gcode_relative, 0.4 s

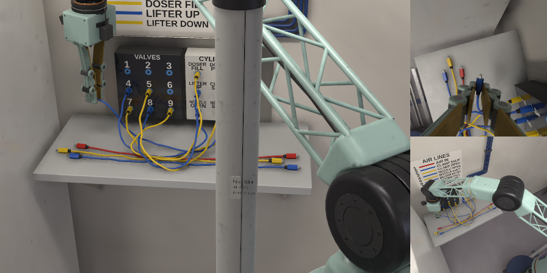R 841 647 149, 3 5 -100, 92 -40 0, 13. Camera -681 174 856, 87 10 -48, 10 -99 -1

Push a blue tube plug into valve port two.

G91 G1 X3.8 Y-26.0 Z43.2 A-0.1 B-0.2 C-16.1 S7.6
